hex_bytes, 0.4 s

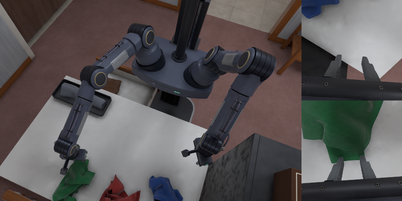R -312 1113 249, 0 100 0, -100 0 8, 35. L 261 988 237, 0 100 0, -15 0 99, 44. Base. Camera 1940, 4 88 47, 100 -5 0

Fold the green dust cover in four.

7FE803871800800800AE880080080080080080098B800800800
